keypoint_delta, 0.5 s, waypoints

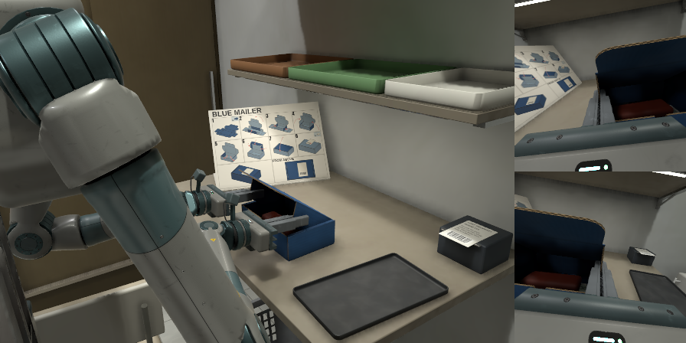R 90 483 924, 85 11 52, 52 0 -85, 3. L -18 484 1104, 85 11 51, 52 0 -86, 3. Base. Camera 581, -2 35 94, 100 5 0

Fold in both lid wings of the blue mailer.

R500501500467503554533504445 L501501500501503496497503503 B500500500
